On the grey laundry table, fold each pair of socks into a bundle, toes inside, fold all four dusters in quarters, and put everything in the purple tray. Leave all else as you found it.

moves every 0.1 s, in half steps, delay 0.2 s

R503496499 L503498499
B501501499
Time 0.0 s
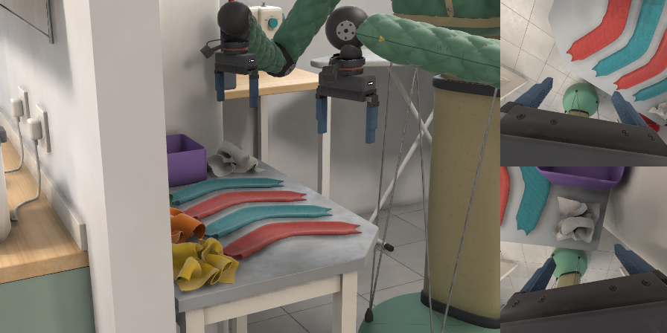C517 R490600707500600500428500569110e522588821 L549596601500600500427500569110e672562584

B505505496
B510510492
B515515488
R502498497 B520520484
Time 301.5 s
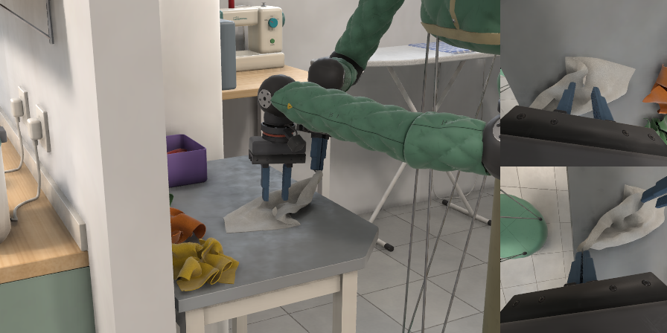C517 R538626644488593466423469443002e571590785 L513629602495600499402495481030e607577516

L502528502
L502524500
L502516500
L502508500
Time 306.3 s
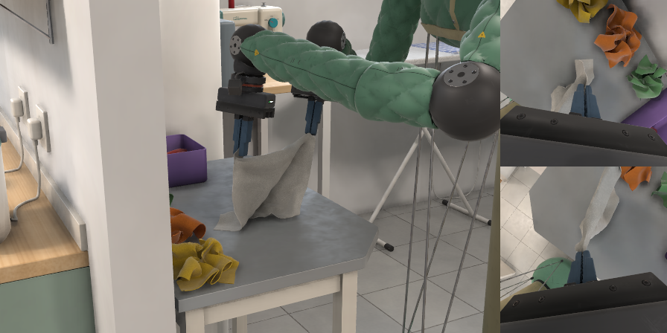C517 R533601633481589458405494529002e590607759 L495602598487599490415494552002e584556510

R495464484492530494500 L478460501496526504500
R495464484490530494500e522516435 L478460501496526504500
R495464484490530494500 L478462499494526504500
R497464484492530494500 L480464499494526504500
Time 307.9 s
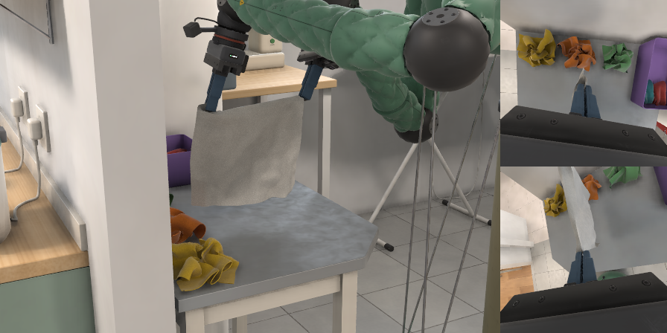C517 R529579622464584459457524587002e610616717 L480579597471595491469500595002e574536504

hold
hold
hold
hold
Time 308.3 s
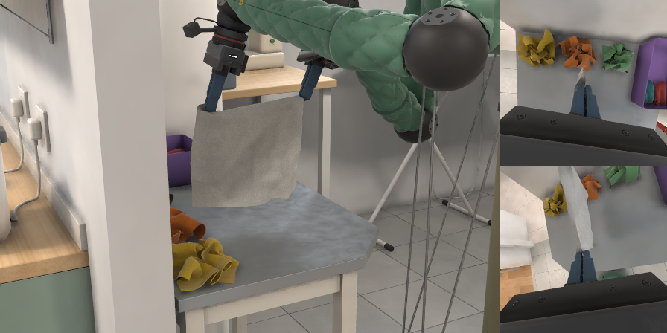C517 R529579622464584459457524587002e610616717 L480579597471595491469500595002e574536504

hold
hold
hold
hold
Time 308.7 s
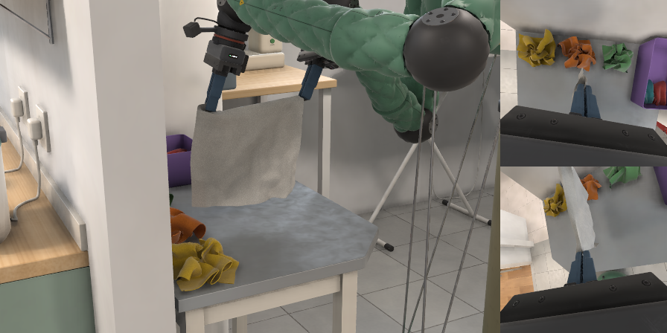C517 R529579622464584459457524587002e610616717 L480579597471595491469500595002e574536504

hold
hold
hold
R504500502 L500498502
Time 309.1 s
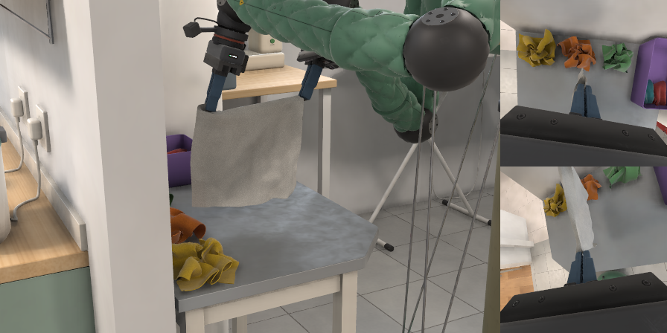C517 R529579622464584459457524587002e610616717 L480579597471595491469500595002e574536504

R506504498504498498500 L504504498500498500500
R510510494506498498500 L508510494502496498500
R514518488508498498500 L510516488502496496500
R516522487508498498500 L513522484500496496500
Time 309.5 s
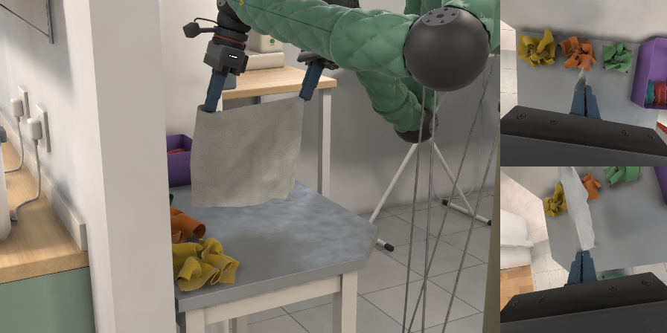C517 R529580621465585460457523587002e610616716 L481580597471595491468500595002e574537504

R519526481508498498500 L515528478500496496500
R523532475508498498500 L519532473502496496500e525504485
R527540465510500496500 L521540463502496496500
R529546459510500496500 L526546457500496496500
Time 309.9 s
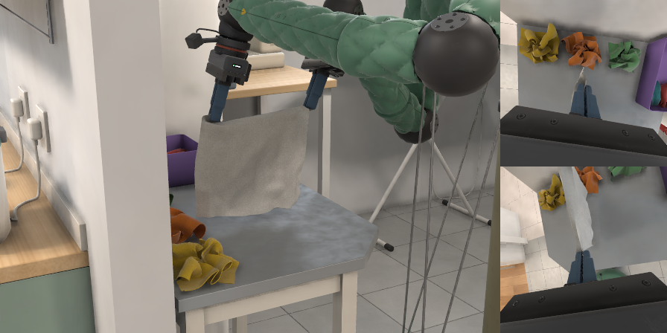C517 R532585618466587465456519588002e610616715 L483585593474596491466500594002e577538502

R532550453508498498500 L528550451500496496500
R534554453508498498500 L530552449502496496500
R534554451508498496500 L528552447502494496500
R534552451508498496500 L528552449
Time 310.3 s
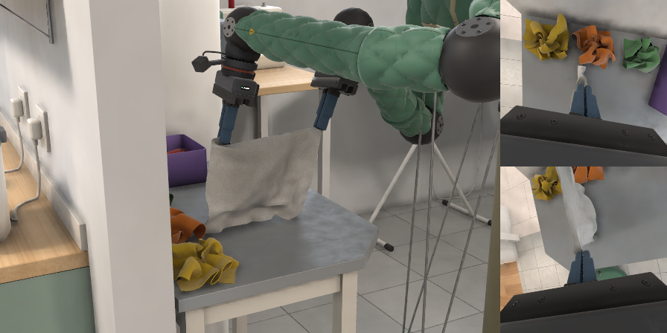C517 R537595609467590470457513589002e613616712 L488595584478597492464500593002e586540498

R534552451508498498500 L528552447500496498500e545502478
R536554449508498498500 L532554445500496496500e545500478
R538556445508500496500 L532556443502496496500e545500480
R540560443508500496500 L534560439502494496500
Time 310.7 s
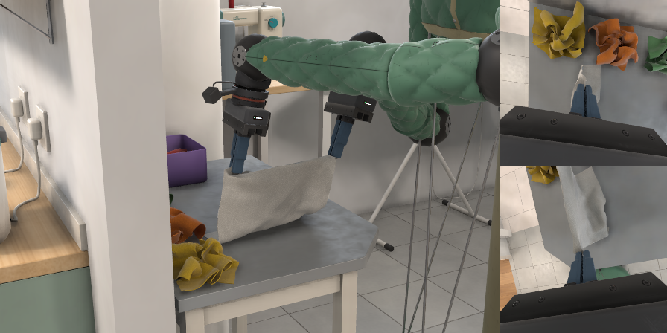C517 R544606597469592476456509589002e616615707 L494606573481598492461500592002e596541492

R538556445508498498500 L532556441
R536552449508498498500e497494462 L530552443500496498500
R531542459508498496500e473496471 L526544455500496496500
R523532471508500496500e455498480 L517532467500496496500
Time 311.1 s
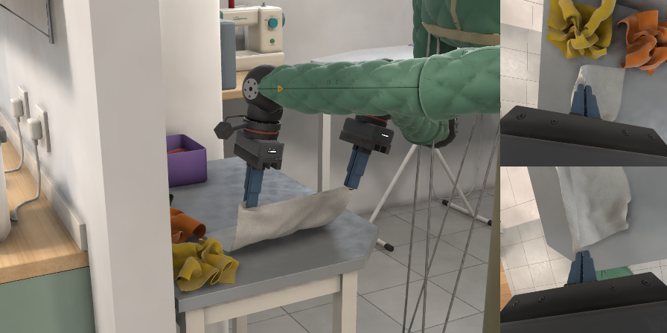C517 R550617587470594481456505590002e620615700 L500617562485599494458499591002e607541488

R512518486e462498487 L509516482500496498500
hold
hold
R506498504
